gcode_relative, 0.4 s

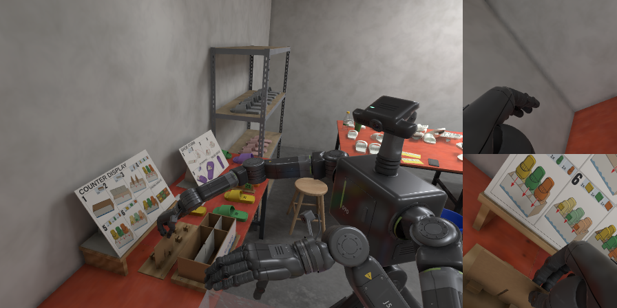R 698 -286 116, 3 -2 -100, 87 -50 4, 0, tips 15 41 124, 21 54 124, 4 54 123, -10 40 66, -21 39 60. L 532 256 425, 57 -6 -82, -82 9 -57, 96, tips 15 12 123, 21 -106 124, 4 -106 125, -13 -107 122, -28 -104 102. Base. Camera 619 619 867, -19 -90 -40, -98 20 2

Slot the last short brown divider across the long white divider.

T1 G91 G1 X-1.2 Y0.7 Z43.1 A0.6 B0.4 C0.8 S0.0
